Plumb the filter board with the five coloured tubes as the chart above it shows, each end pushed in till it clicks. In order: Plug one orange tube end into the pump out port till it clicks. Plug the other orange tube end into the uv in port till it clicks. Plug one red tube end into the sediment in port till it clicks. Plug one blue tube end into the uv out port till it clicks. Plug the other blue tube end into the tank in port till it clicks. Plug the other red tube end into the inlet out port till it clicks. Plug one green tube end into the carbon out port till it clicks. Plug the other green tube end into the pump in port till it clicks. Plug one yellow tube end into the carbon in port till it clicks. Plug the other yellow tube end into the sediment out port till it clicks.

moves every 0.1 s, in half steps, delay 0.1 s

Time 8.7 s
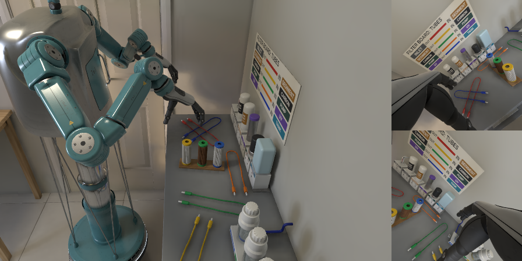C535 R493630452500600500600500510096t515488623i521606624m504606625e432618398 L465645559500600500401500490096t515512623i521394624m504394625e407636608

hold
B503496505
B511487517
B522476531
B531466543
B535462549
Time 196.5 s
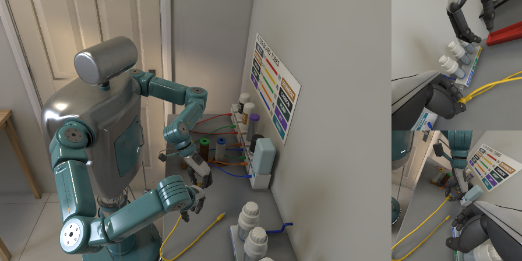C535 R502674390500600500554500584027t515526625i521568626m504568626e431663362 L508682434501600503415499553008t515466624i521443625m504443625e506641517

L500398566501532502500e522454577
L498400570501534502500e516456575
L496402571502534503500e510458574
L497404573502536503500e506464574
L499408576502536503500e501468575
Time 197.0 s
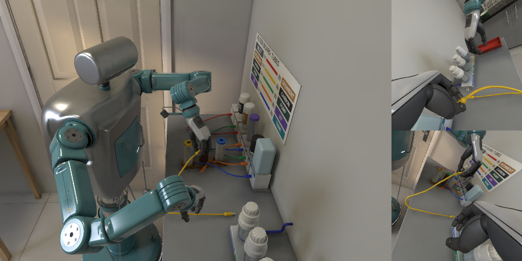C535 R502674390500600500554500584027t515526625i521568626m504568626e432663362 L508656452501600504435498576008t515466624i521443625m504443625e510630537

L500424588501536502500
L502448601503534500500
L506470613504534502500
L508486619502532503500
L509494621502532503500
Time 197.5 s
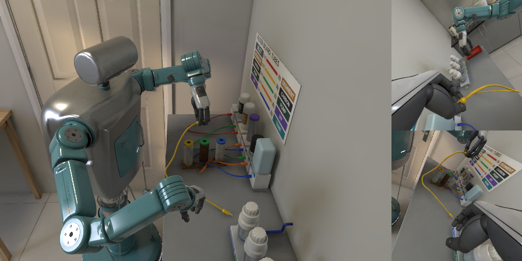C535 R502674390500600500554500584027t515526625i521568626m504568626e431663362 L509643476502600505459496591008t515466624i521443625m504443625e509628555

L507498622502532503500
L509498621504532502500
L509498621503532500500
L509498621503532500500
L507498622502530503500
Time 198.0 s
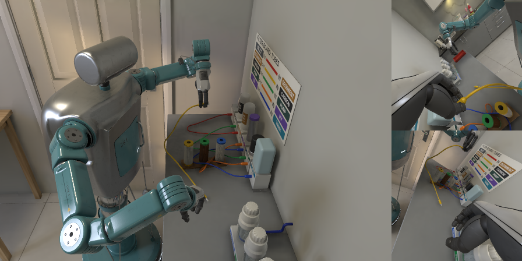C535 R502674390500600500554500584027t515526625i521568626m504568626e431663362 L511642510504600505489495599008t515466624i521443625m504443625e497637586

L509496621502530503500
L510498622504532502500e446504559
L510498622503532500500e450500550
L509496621503532500500e450498544
L509496621503530500500e458498534
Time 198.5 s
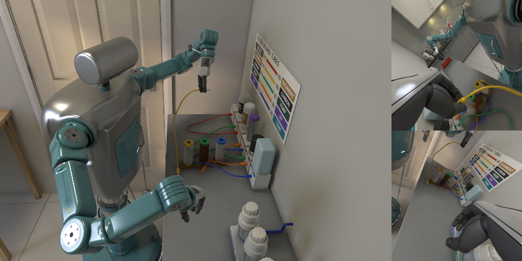C535 R502674390500600500554500584027t515526625i521568626m504568626e432663362 L513641539506600505515494599008t515466624i521443625m504443625e486639599

L510498622504530502500e467494526
L512510618504528502500e462488526
Re500498500 L521530610503522500500e455478529
L529558590503508500500e455488529
L535588561503492500500e462504522
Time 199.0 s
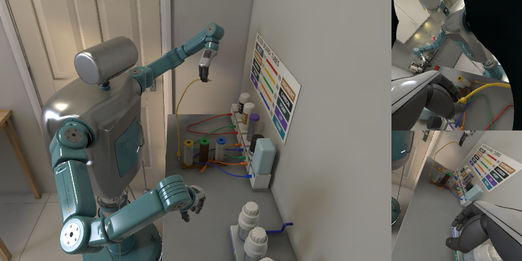C535 R501674390500600500554500584027t515526625i521568626m504568626e432663362 L517647570507600505537492593008t515466624i521443625m504443625e472635609

L541606537503482500500
L542612525504478499500
L542612522504478499500
L542612522502478499500
L542610522502476499500
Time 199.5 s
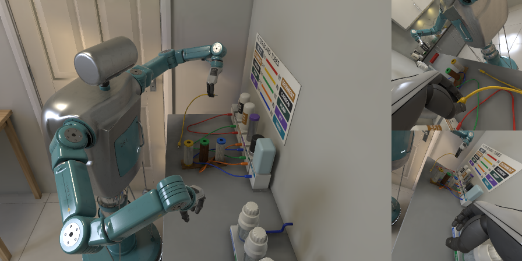C535 R501674390500600500554500584027t515526625i521568626m504568626e431663362 L527672577506599509522490597008t515466624i521443625m504443625e468638612

L542610522502476499500
L541610520502478499500
L541612520502478499500
L543608519502478499500
L546600517502482499500e536526478
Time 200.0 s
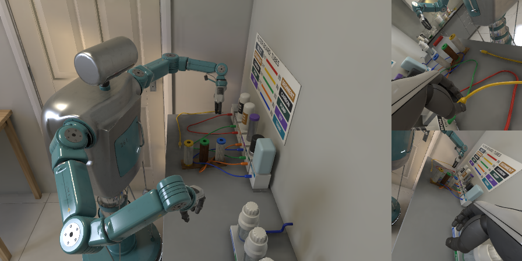C535 R502674390500600500554500584027t515526625i521568626m504568626e431663362 L538701583504599511502489599008t515466624i521443625m504443625e470643610

L549580514502486499500
L555556508
L543534502
L523514498
hold
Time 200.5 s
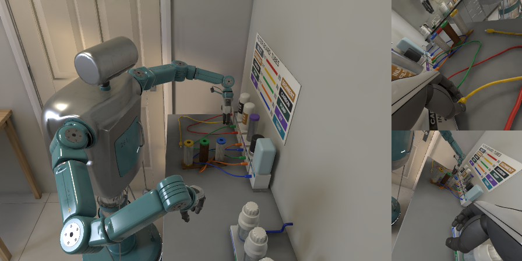C535 R502674390500600500554500584027t515526625i521568626m504568626e432663362 L549718585503599512494488599008t515466624i521443625m504443625e482651602

hold
hold
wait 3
L501498502
hold
hold
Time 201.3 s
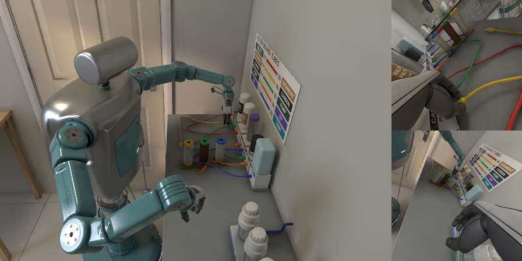C535 R502674390500600500554500584027t515526625i521568626m504568626e432663362 L550717585503599512494488599008t515466624i521443625m504443625e482651602

hold
L511502502
L521502502
L520502501
L510500500
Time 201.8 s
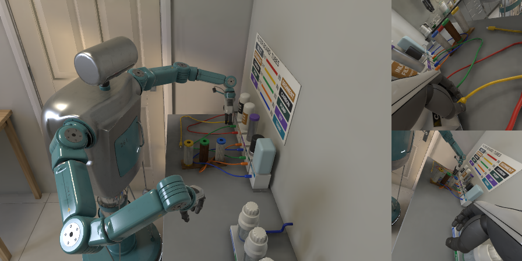C535 R502674390500600500554500584027t515526625i521568626m504568626e432663362 L553718586503599512494488599008t515466624i521443625m504443625e485652599

L503500500
hold
hold
L501500502501498494500
L504500502502498489500t506462480
L506500501500498490500
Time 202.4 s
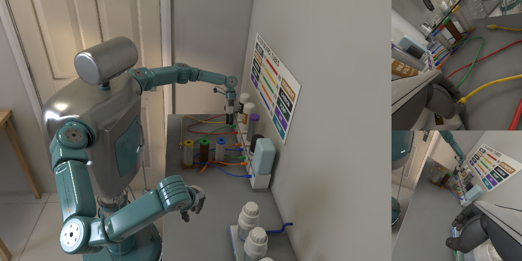C535 R502674390500600500554500584027t515526625i521568626m504568626e432663362 L553718586505599512493488599008t515466624i521443625m504443625e485652599

L507500500
L510500500
L513500501
L514500500
L517498500
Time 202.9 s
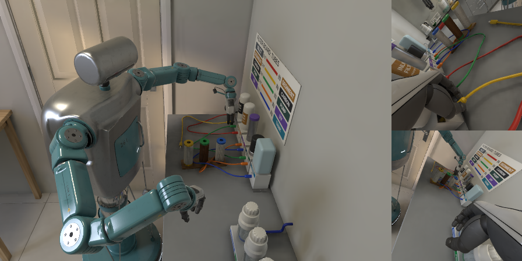C535 R501674390500600500554500584027t515526625i521568626m504568626e432663362 L555718586508599512492488599008t516466624i521443625m505443625e485652599

hold
hold
hold
hold
hold
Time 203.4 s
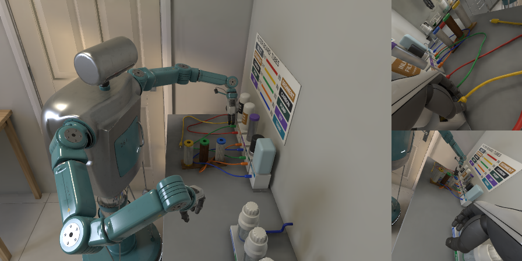C535 R501674390500600500554500584027t515526625i521568626m504568626e432663362 L556718586508599512493488599008t518465624i521442626m505443625e486652598

L511498502t503463481i498527486m500515492
L514496502
L517496503501498494500
L517498503501500494500t502463481m502512494
L512498504501500494500
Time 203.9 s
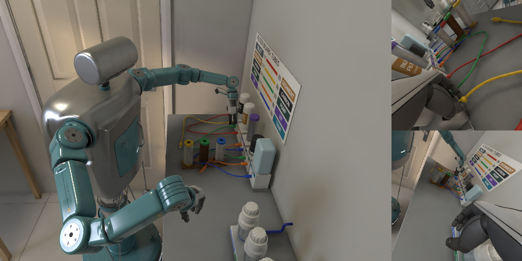C535 R501674390500600500554500584027t515526625i521568626m504568626e432663362 L558718585509599512492488599007t518466624i522443626m502444625e487653597

hold
hold
L505500504500498500500t500471488i497520491m502509496
L501502504501498502500t500490497i499507498m501503499
Lt500501500i502500500m499500500
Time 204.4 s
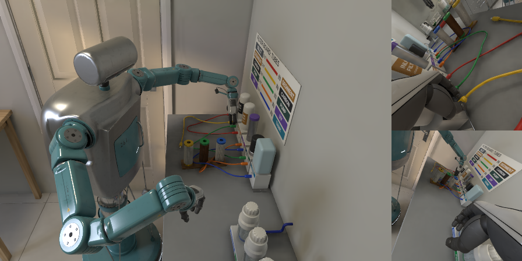C535 R501674390500600500554500584027t515526625i521568626m504568626e432663362 L558718586510599512492488599008t518466624i517443625m504443625e487653597

L500502503t500501500i505499501m499499500
L488504501499500498500t499501500i502498500m499499500
L477506502500502497500t500501499i501498499m500498499
L470508502500504497500t500504499i501494499m500494499
L470506499500504497500t498505500i500494500m501493500
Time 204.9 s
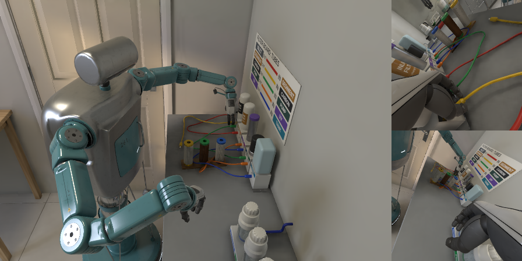C535 R502674390500600500554500584027t515526625i521568626m504568626e432663362 L554719586511599513493488599015t518469624i522439625m503440624e483652601

L479506498t498503500i499496500m501492500
Lt498500500i499499500m501493501
Lm501494501
Lt499497500i500502500m501498502
Lt499496500i500505500m500501501
L502500496500500500500m500503501
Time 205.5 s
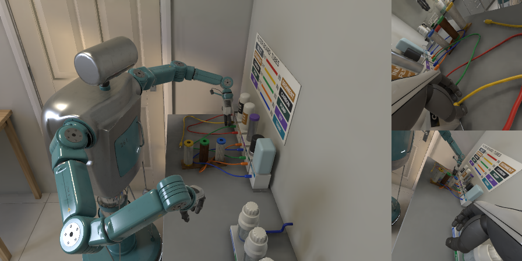C535 R502674390500600500554500584027t515526625i521568626m504568626e432663362 L552719586512598513494488599021t516471624i521435625m504436624e480651603

L502500499t500497500i500505500m500504500
Lt500497500i500505500m500504500
Lt500497500i500505500m500504500
Lt500497501i500505500m500504501
Lt500497500i500505500m500502500
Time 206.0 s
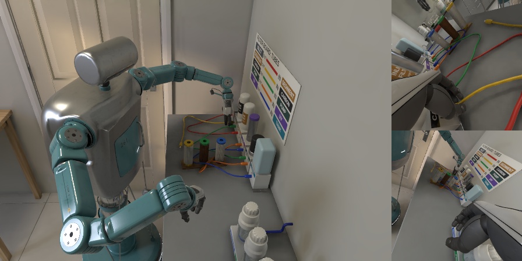C535 R502674390500600500554500584027t515526625i521568626m504568626e432663362 L552719586512598513494488599009t515466624i521443626m504441625e480651603

Lt500495500i500506500m500499500
Lt500494499i500506499
Lt500493499i500506498
Lt500496499i499503499m500501500
Lt501485495i498511496m500505498
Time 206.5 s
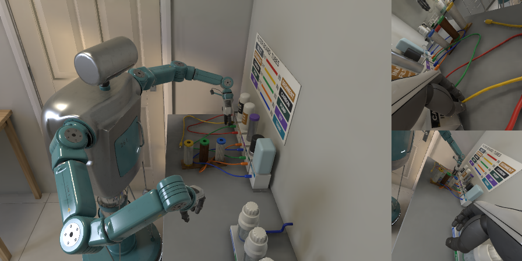C535 R502674390500600500554500584027t515526625i521568626m504568626e432663362 L552719586512598513494488599006t516465625i522448626m504441626e480651603

Lt502474489i497518492m500509496
Lt504466484i497523489m500511495
L506498501t502470487i497520491m500508496
L510496500t502469486i495520490m501508496
L517494500t503466484i496523489m501510496
L524492500
L527490501
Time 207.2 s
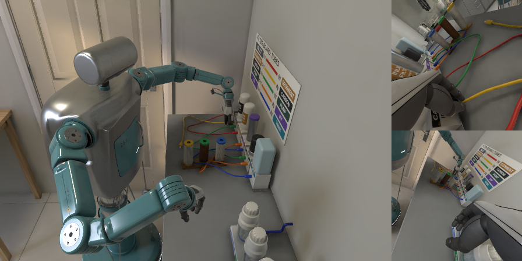C535 R501674390500600500554500584027t515526625i521568626m504568626e432663362 L552719586511599513494488599003t516465625i522449626m505444625e481652602

L532490500t503464483i496523488m500510495
L532492500
L532494500
Lt503465484i496524488
L524496500
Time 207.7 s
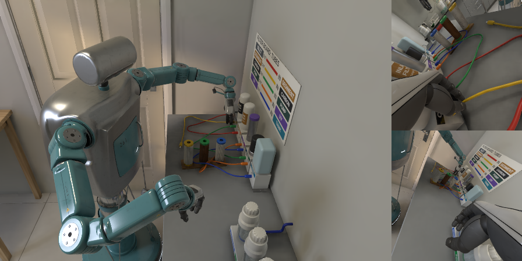C535 R501674390501600500554500584027t515526625i521568626m504568626e431663362 L554718586510599513495488599003t516464625i522448626m504444625e484652599

hold
hold
L507500503t503466484
L492504503t501476490i497516493m500505497
L490504502t500495496i499498498m500496499
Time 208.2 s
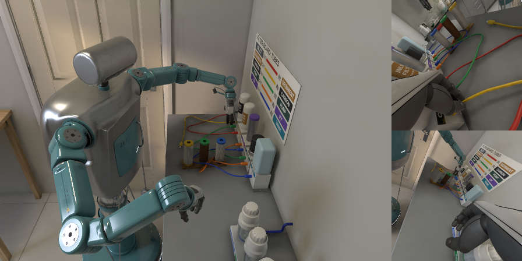C535 R501674390501600500554500584027t515526625i521568626m504568626e432663362 L554718586510599513494488599003t516464625i522448626m504444625e484652600

L494498502t499509499i500486499m500489500
L488474501t500511500i500484499m500489501
L473448497t500512501i500486500m500491501
L440436491500506500500t500505500i500495500
L410438480498516501500m500499500
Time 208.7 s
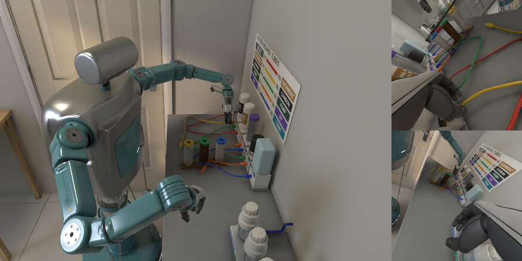C535 R502674390500600500554500584027t515526625i521568626m504568626e432663362 L549711585512598513494488599028t515474625i521431625m504431625e474647608

L403456463497536502500i500501500m500501500
L415474448495554503500
L426488440495562506500
L430490439496564508500
L432490438497564507500
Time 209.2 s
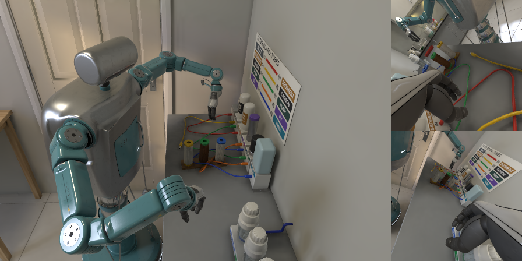C535 R502674390500600500554500584027t515526625i521568626m504568626e432663362 L529703575514599506528490596028t515474624i521432625m504432625e466642613

L435492438497564507500
L435500438497564507500
L436506440499562508500e528506488
L436512440500562507500e532510483
L436516440500562507500
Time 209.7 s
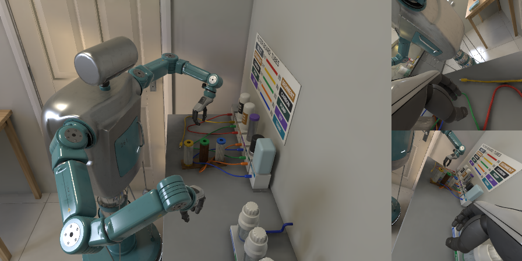C535 R502674390500600500554500584027t515526625i521568626m504568626e432663362 L511702559509600498576494565028t515474624i521432625m504432625e470644611

L432522438500564507500
L435522438502562506500
L440520442502558506500
L447518449502552506500
L458514461502540503500
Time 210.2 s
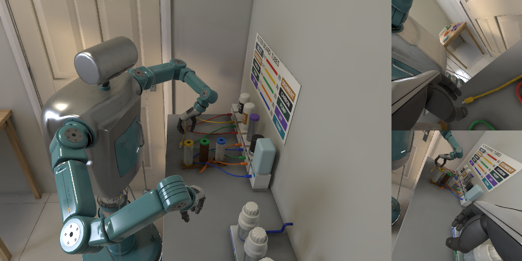C535 R502674390500600500554500584027t515526625i521568626m504568626e432663362 L494707544502600496599498515028t515475624i521432625m504432625e480650603

L471510472501528502500
L484506484501516502500
hold
L499500498
hold
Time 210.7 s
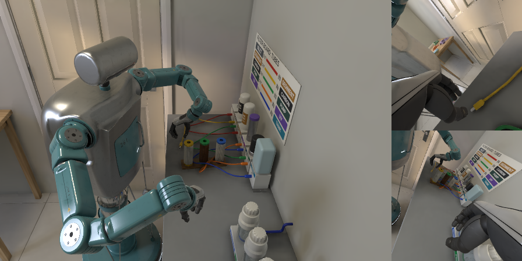C535 R502674390500600500554500584027t515526625i521568626m504568626e432663362 L487709537500600497600500492028t515475624i521432625m504432625e487654597

hold
hold
L502524513500504500500
L503548525500508500500e490504510
L502562528500508500500e490508507
L502562520
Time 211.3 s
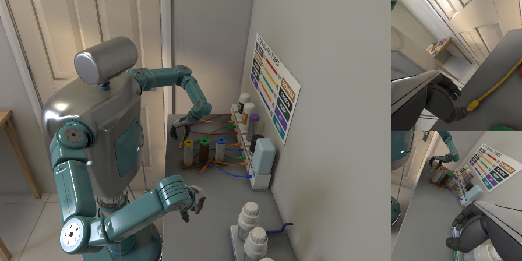C535 R502674390500600500554500584027t515526625i521568626m504568626e431663362 L488717541499600497599500488028t515475624i521432625m504432625e485655598

L501552512500502500500
L501538504
L500520500
hold
hold
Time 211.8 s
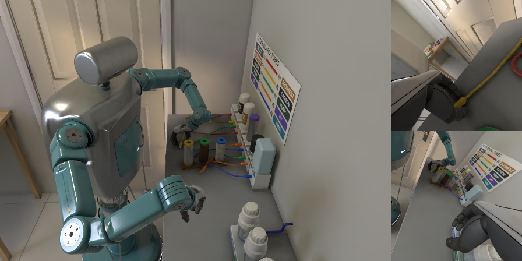C535 R502674390500600500554500584027t515526625i521568626m504568626e431663362 L488726542499600497599500487028t515475624i521432625m504432625e485658597

L500500500t500498500i500502500m500503500
Lt500496500i500504500m500505500
Li500504500m500505500
Lt500496500i500504500m500505500
Lt500497500i500504500m500505500
Lt500497500i500504500m500505500
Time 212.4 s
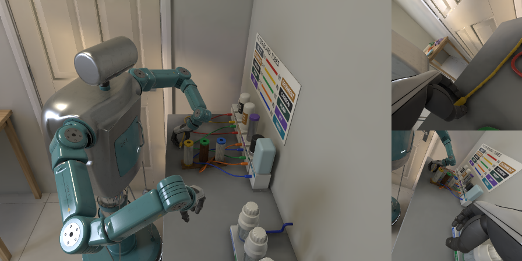C535 R502674390500600500554500584027t515526625i521568626m504568626e431663362 L488726542499600497599500487019t515470624i521436625m504438625e485658597

Lt500497500i500504500m500505500
Lt500496500i500504500m500503500
Lt500501500i500505500m500500499
Lt500499500i500501500m500502499
Lt501484495i499509496m500507497
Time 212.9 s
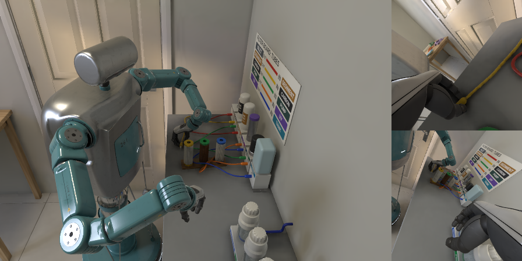C535 R502674390500600500554500584027t515526625i521568626m504568626e431663362 L488726542499600497599500487012t515469625i521442626m504442626e485658597

Lt503468487i499517492m501511495
Lt505460479i499523488m501514493
Lt505462480
Lt505462480i498524488m500515493
hold
